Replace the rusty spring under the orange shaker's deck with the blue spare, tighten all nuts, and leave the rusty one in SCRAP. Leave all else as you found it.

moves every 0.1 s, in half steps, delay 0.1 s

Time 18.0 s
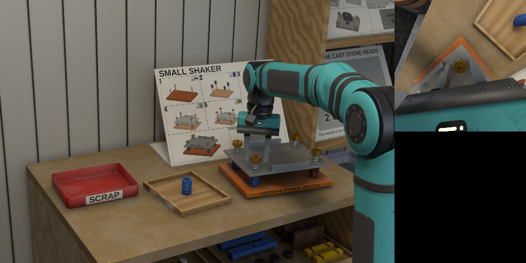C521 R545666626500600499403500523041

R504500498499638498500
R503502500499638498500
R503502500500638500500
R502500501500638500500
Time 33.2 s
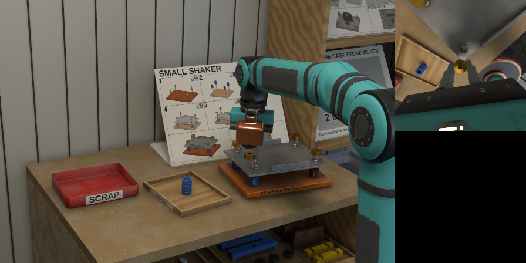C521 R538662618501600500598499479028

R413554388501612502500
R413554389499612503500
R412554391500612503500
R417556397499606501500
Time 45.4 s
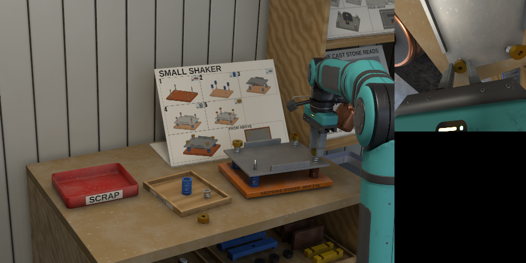C521 R590667643500600500460500592029

R503500502500362500500
R503500503500362500500
R504500502500360500500
R503500501500360500500
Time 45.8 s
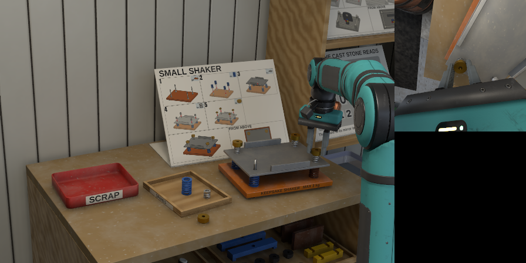C521 R590667643500600500406500534029

R502500501500362500500
R502500502500362500500
R502500502500362500500
R501500503500362500500
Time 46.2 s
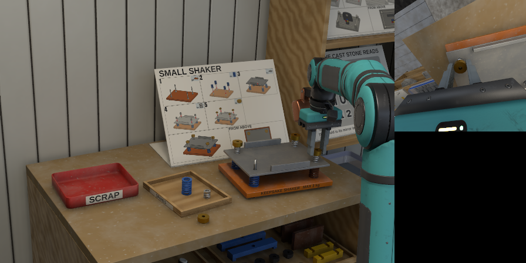C521 R590667643500600500411500455029

R502500501500362500500
R501500501501362501500
R501500502501360502500
R501500502501360502500
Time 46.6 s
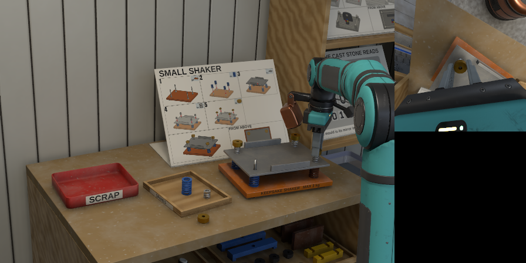C521 R590667643500600500472500404029

R500500502500362502500
R502500500500362502500
R502500500500362502500
R502500501499362502500
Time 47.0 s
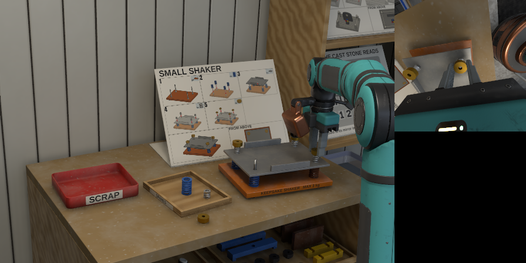C521 R590667643500600500550500414029

R500500500499362502500
R501500499500382500500
R502500499500424500500
hold
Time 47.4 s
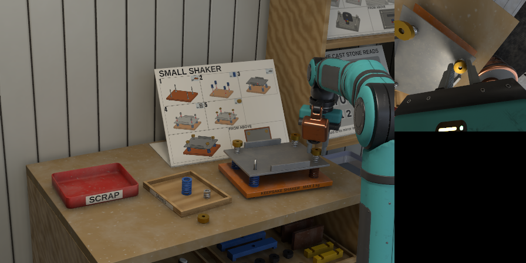C521 R590666643500600500596500472029

hold
hold
hold
R502502500500546500512
R502502500500592500500
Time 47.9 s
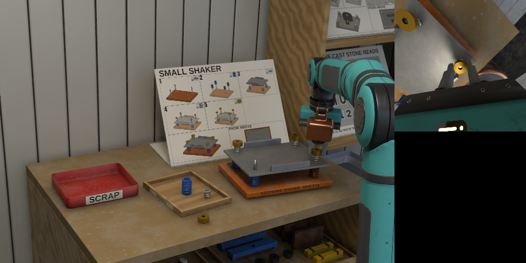C521 R590666643500600500598500480029

R502500500500628500500
R503500501500638500500
R503500501500638500500
R503502500500638500500
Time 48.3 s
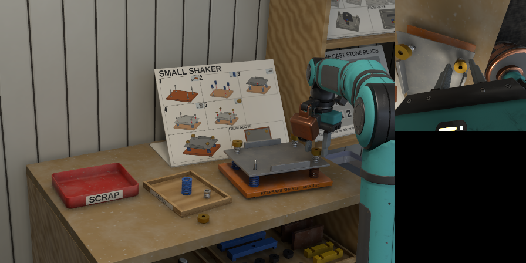C521 R590666643500600500569500428041

R503502499502638501500
R503502499502638501500
R504500501502638500500
R504500500500638502500
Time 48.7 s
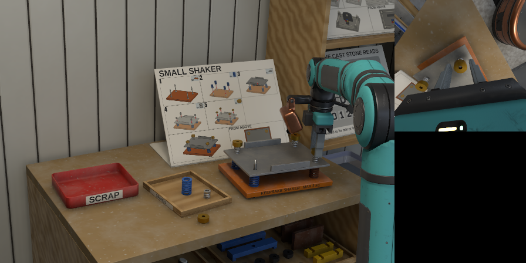C521 R590667643500600500495500400041

R504500501500638502500
R502502499500638500500
R503500500500638500500
R503500500500638500500
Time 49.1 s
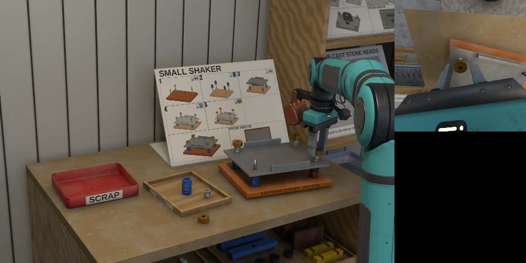C521 R590667643500600500424500435041

R503500499500638500500
R503502499500638500500
R502502500500638500500
R502502502500638500500
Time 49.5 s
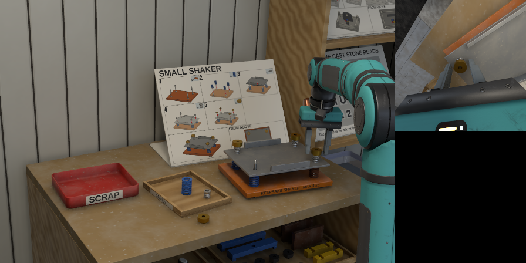C521 R590666643500600500401500511041

R503500501500638500500
R503500501500638500500
R503500500500638500500
R503500500500640500500
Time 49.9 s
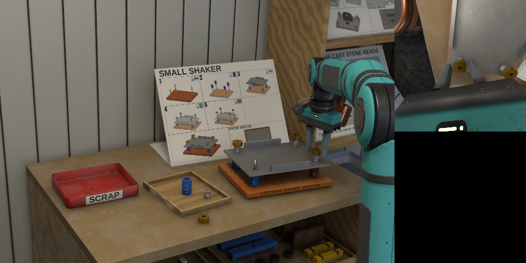C521 R590667643500600500440500580041

R503502499498640499500
R502502499498638500500
R504502500498638500500
R504500501500638500500
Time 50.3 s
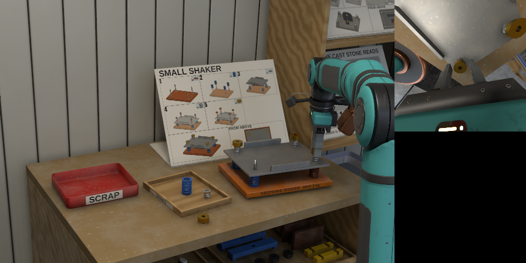C521 R590667643500600500517500599041

R503500501500638500500
R503500501500638500500
R501500499500618500500
R503502499500576500500
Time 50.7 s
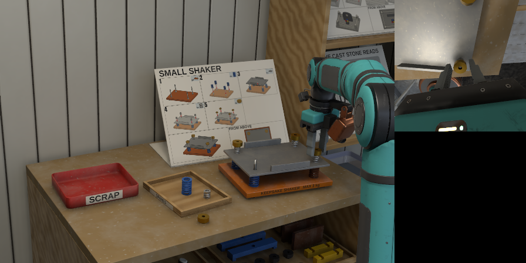C521 R590666643500600500583500555041

R503502499500512500460
R504502501499444502500
R504500501499396502500
R502500501499370502500
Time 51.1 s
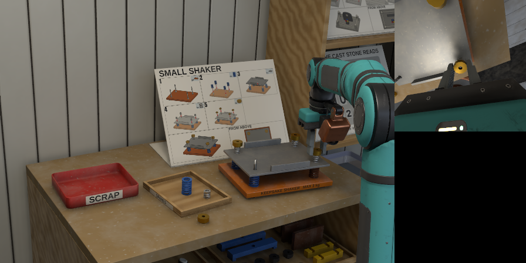C521 R590667643500600500593500536027

R503500499500362500500
R503500500500360500500
R503500500500360500500
R503500501500362500500
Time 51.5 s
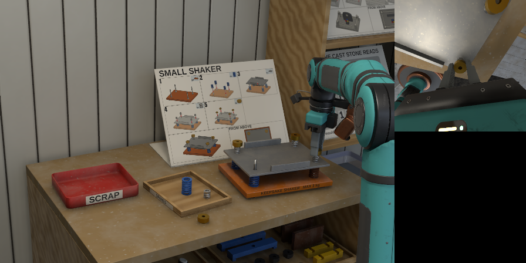C521 R590667643500600500541500591027

R502500502500362500500
R502500500500362500500
R502500500500362500500
R502500501500362500500
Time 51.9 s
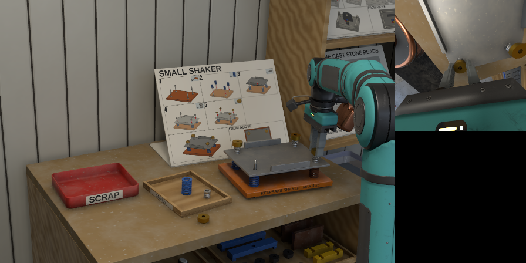C521 R590667643500600500462500593027

R502500501500362500500
R503500500500360500500
R503500501500360500500
R503500501500362500500
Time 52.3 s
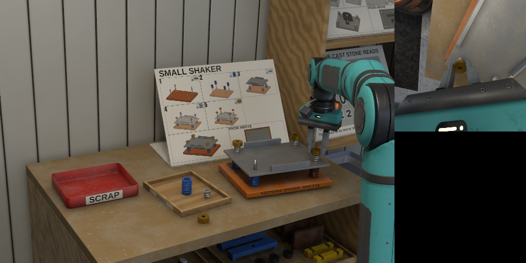C521 R590666643500600500407500536027

R502500502500362500500
R502500502500362500500
R502500500500362500500
R502500501500362500500
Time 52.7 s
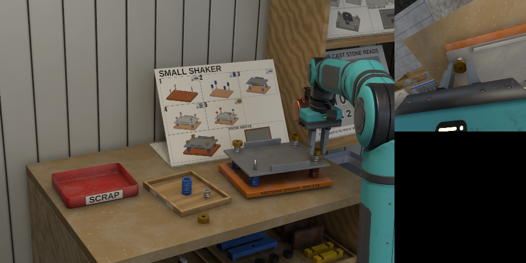C521 R590666643500600500410500457027

R502500501500362500500
R501500502500360500500
R503500501500362500500
R503500501500362500500
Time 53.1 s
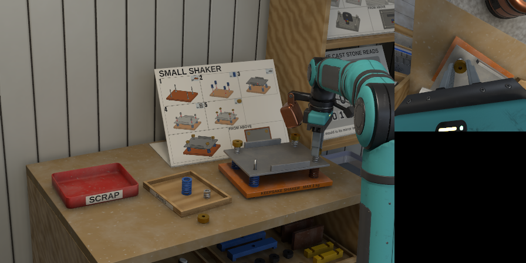C521 R590666643500600500470500405027

R502500500500362500500
R502500500500360500500
R502500501500360500500
R502500501500362500500
